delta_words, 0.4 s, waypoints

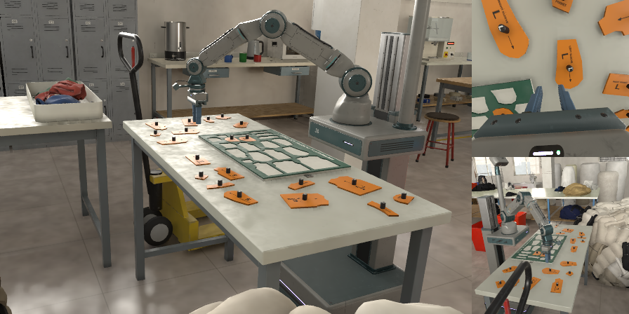R -148 445 1926, 1 100 1, -39 0 92, 32. Base. Camera 1329, 1 30 95, 100 -4 0

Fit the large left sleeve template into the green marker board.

R left 49 down 17 away 32 ccw 14 B500500500
